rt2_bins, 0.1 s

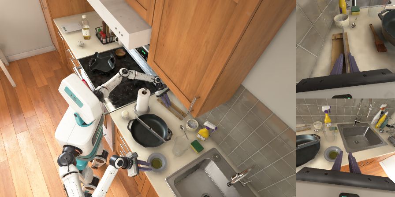R 514 -135 229, 71 28 -64, 37 -93 0, 23. L 588 532 30, 60 -39 -70, -55 -83 -1, 22. Base. Camera 458 -599 1473, -3 62 -78, 97 20 11

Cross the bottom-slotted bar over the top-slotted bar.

0 128 128 128 128 128 128 209 128 128 128 128 128 128 255 128 128 128
